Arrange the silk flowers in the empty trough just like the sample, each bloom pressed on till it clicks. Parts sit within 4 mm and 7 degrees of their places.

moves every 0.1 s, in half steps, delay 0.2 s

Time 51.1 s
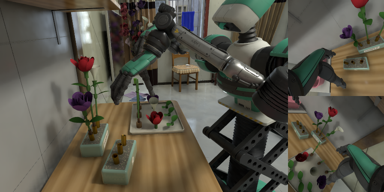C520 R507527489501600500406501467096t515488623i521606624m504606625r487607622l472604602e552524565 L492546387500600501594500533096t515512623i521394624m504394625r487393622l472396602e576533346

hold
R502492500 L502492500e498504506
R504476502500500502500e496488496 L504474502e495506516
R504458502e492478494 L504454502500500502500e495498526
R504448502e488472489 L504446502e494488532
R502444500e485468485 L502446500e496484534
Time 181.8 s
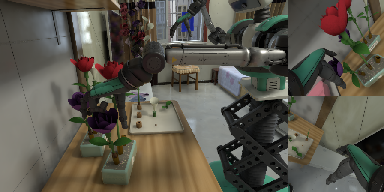C520 R560511562501600500402501519096t515488623i521606624m504606625r487607622l472604602e632516604 L472554367478598502593521469096t515512623i523397625m506395625r490460565l479461558e588515359

hold
L500498500
hold
hold
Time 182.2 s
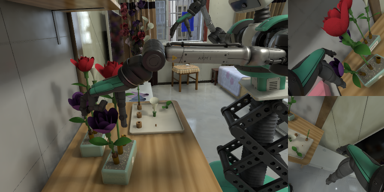C520 R560511562501600500402501519096t515488623i521606624m504606625r487607622l472604602e632516604 L472553367478598502593521469096t515511623i524395625m506395625r490460566l478461559e588515359

L501476494t500491501i500506501m500505500
L504454488t500486501i500512501m500511500
L518440487t500486501i500511500m500512500
L538444492t500489500m500512500
L566452504t500489500i500507499m500512500
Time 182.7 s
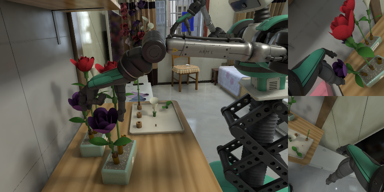C520 R560511562501600500402501519096t515488623i521606624m504606625r487607622l472604602e632516604 L473547365478598502593521469082t515501625i523405627m506402625r490460566l479461559e588514359

L590468518498502500500t500488500i500511500m501512500
L600484536t500488500i500512500m501512500
L599500552498502498500t500490500i500512500m500512500
L590514569496502497500t500491500i500512500m500512500
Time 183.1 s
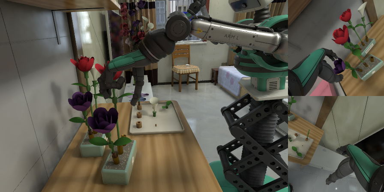C520 R560511562501600500402501519096t515488623i521606624m504606625r487607622l472604602e632516604 L490538368477597501592522468052t515485625i523418626m507419626r490460566l479461559e604514352

L578524581496504497500t500492500i500511500m500505500
L564530593497504495500t500497500i500505500m500505500e537508494
L551534599497504495500t500501500m500502500e516508499
L540536604494504497500t500495499i500503500m500505499l500499499
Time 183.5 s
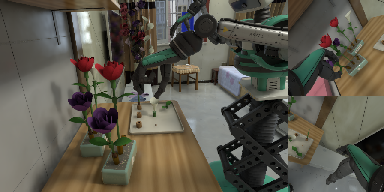C520 R560511562501600500402501519096t515488623i521606624m504606625r487607622l472604602e632516604 L507542384479598498592520466031t515476625i523431625m506429626r490460566l479461559e618515350

L534540605494504497500t500498500i500502500m500501500l500499500
L528538608494504497500t500494499i500503499m500502499
L524540607496504497500t500501500i500499500m500499500
L520540606496504497500t500501500i500499500
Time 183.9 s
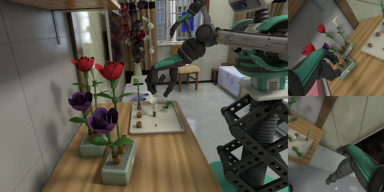C520 R560511562501600500402501519096t515488623i521606624m504606625r487607622l472604602e632516604 L514549403480598495591517463026t515474624i523433625m506433625r490459566l478461559e617515350

L517540608494504497500
L515540608494502497500
L513540607496502497500e408502534
L513540607496504499500e406500542
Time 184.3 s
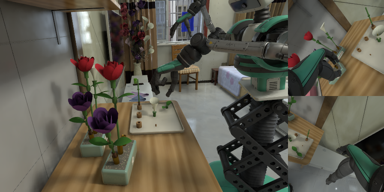C520 R560511562501600500402501519096t515488623i521606624m504606625r487607622l472604602e632516604 L518557425481598492591514460027t515474624i523432625m506432625r490459566l478460559e605515352

L513540607494504499500e403504551
L513542607494504499500
L513540607494504499500
L515542608
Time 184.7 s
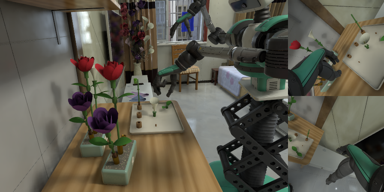C520 R560511562501600500402501519096t515488623i521606624m504606625r487607622l472604602e632516604 L521566448483598489590511458027t515474624i523432625m506432625r490459566l478460559e585516361

L516542606496502497500e419518592
L518544606494504497500e428520600
L518544606494504499500e437520603
L518544606496504499500e449524607
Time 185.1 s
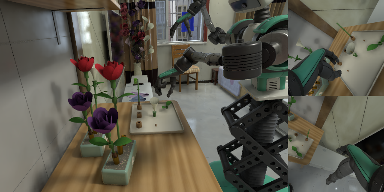C520 R560511562501600500402501519096t515488623i521606624m504606625r487607622l472604602e632516604 L525576473484598485589508455027t515474624i523432625m506432625r490459566l478460559e563521383

L518546604496502499500e459528607
L518548602498502500500e471532607
L521552598498502500500e481534604
L518554590e493534596
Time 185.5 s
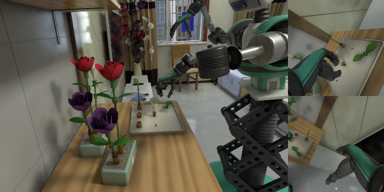C520 R560511562501600500402501519096t515488623i521606624m504606625r487607622l472604602e632516604 L528585492485597483589505454027t515474624i523432625m506432625r490459566l478460559e555525400

L516556577e501534583
L512550554
L507542530
L500524510
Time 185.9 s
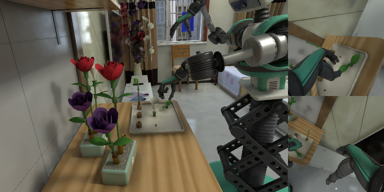C520 R560511562501600500402501519096t515488623i521606624m504606625r487607622l472604602e632516604 L532596510485597482588505453027t515474624i523432625m506432625r490459566l478460559e553532421

hold
hold
hold
hold
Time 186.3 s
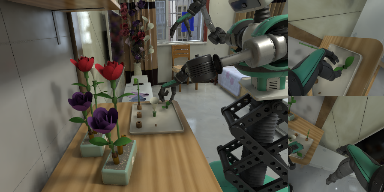C520 R560511562501600500402501519096t515488623i521606624m504606625r487607622l472604602e632516604 L532601512485597482588505453027t515474624i523432625m506432625r490459566l478460559e554535425

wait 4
L502510502
L503522505
L503530505
L502530502
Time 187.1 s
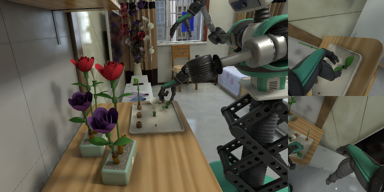C520 R560511562501600500402501519096t515488623i521606624m504606625r487607622l472604602e632516604 L533602512485597482588505453027t515474624i523432625m506432625r490459566l478460559e554535425

L500528502
L502522500
L502514500
hold
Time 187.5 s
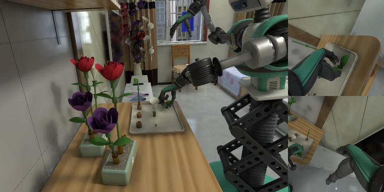C520 R560511562501600500402501519096t515488623i521606624m504606625r487607622l472604602e632516604 L533608513485597482588505453027t515474624i523432625m506432625r490459566l478460559e555539427

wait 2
Lt500495500i500505500m500504500
hold
Lt500495500i500505500m500505500
Lt500496500i500505500m500505500
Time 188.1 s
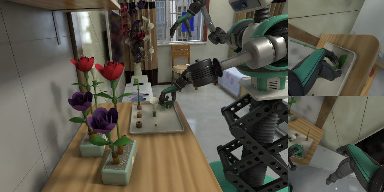C520 R560511562501600500402501519096t515488623i521606624m504606625r487607622l472604602e632516604 L533609513485597482588505453025t515473624i523433625m506433625r490459566l478460559e555540427

Lt500496500i500505500m500505500
Lt500496500i500505500m500505500
Lt500496500i500505500m500505500
Lt500499500i500501500m500501500
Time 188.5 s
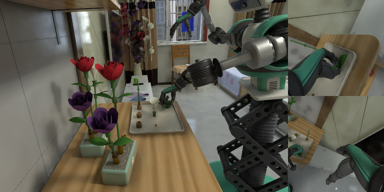C520 R560511562501600500402501519096t515488623i521606624m504606625r487607622l472604602e632516604 L533609513485597482588505453013t515467624i524440626m506439625r490459566l478460559e555540427

Lt500495498i500502499m500501499
Lt501490497i499504498m500503498r500500497l501500498
Lt501489496i499505498
Li499506498m499505498l501500497
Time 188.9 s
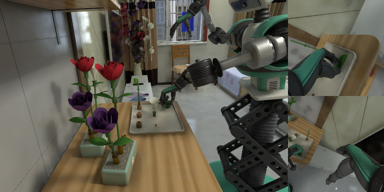C520 R560511562501600500402501519096t515488623i521606624m504606625r487607622l472604602e632516604 L533609513485597482588505453010t515466624i524441626m507441625r490459566l478460559e555540427

Lt501490497r500500497
Ll500500498
Lr499500497l500500498
L500486500e494488499
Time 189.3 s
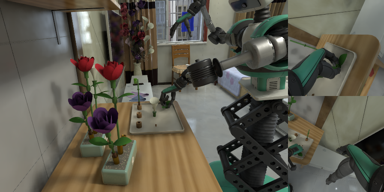C520 R560511562501600500402501519096t515488623i521606624m504606625r487607622l472604602e632516604 L533609513485597482588505453009t515465624i524442625m506441625r491460562l479460556e555540427

L498462500r500500497l500499498e490476496
L489436502500504500500e490466488
L477416504502514502500e489456480
L469412503502524502500r500499498l500499498e489452470
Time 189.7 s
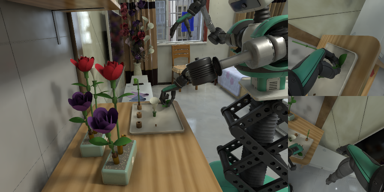C520 R560511562501600500402501519096t515488623i521606624m504606625r487607622l472604602e632516604 L533606513485597482588505453009t515466624i524442625m506442625r490460559l479460554e554537427

L469420501502532500500e490454462
L469428501502536500500
L469434501502538502500r499499499l500499499
L468436499502538502500
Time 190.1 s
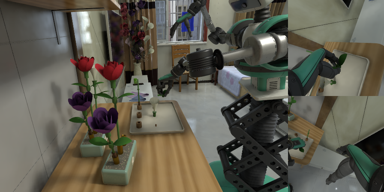C520 R560511562501600500402501519096t515488623i521606624m504606625r487607622l472604602e632516604 L527589514481597486580507440009t515466624i524442625m506442625r490459557l478459552e552528421

L466438499502538502500
L460440498502538502500
L456444499502538502500e502466476
L452448496502536502500
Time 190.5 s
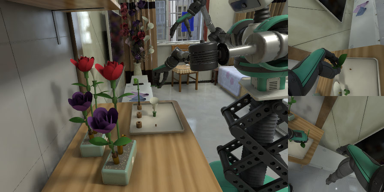C520 R560511562501600500402501519096t515488623i521606624m504606625r487607622l472604602e632516604 L520576514476597493560509421009t515466624i524442625m506442625r490458556l478458551e552521413

L448450496502536502500
L444450497502538502500
L438452496504538503500
L436458498504532501500
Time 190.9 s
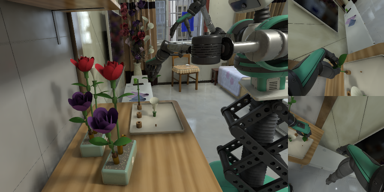C520 R560511562501600500402501519096t515488623i521606624m504606625r487607622l472604602e632516604 L510565514474597501537511408009t515466624i524442625m506442625r490458556l478458551e552515409

L436468498502522500500
L448484498500512502500
L466502499500506502500
L482510499
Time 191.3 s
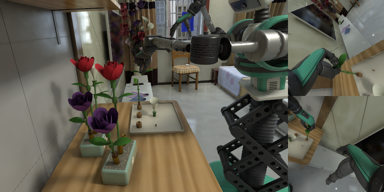C520 R560511562501600500402501519096t515488623i521606624m504606625r487607622l472604602e632516604 L496556514474596508516513402009t515466624i524442625m506442625r490458556l478458551e552515413

hold
hold
hold
hold
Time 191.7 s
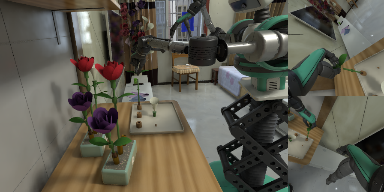C520 R560511562501600500402501519096t515488623i521606624m504606625r487607622l472604602e632516604 L491557514474596509513513402009t515466624i524442625m506442625r490458556l478458551e551517416

hold
L500504500
L498508498
L498510498498500500500
L498510498
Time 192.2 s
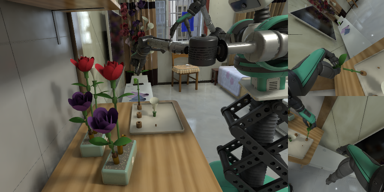C520 R560511562501600500402501519096t515488623i521606624m504606625r487607622l472604602e632516604 L491558514473596509513513402009t515466624i524442625m506442625r490458556l478458551e551517416

L498510500
L498510500498500500500
L500510500
L502510498
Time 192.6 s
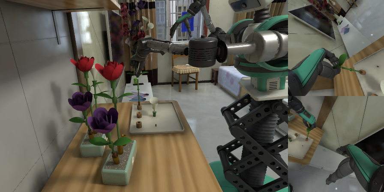C520 R560511562501600500402501519096t515488623i521606624m504606625r487607622l472604602e632516604 L491559513474596508514512402009t515466624i524442625m506442625r490458556l478458551e551518416

L500510498
L500510498e500498500
L500510500i498507497m500504498r500499500
L500510500
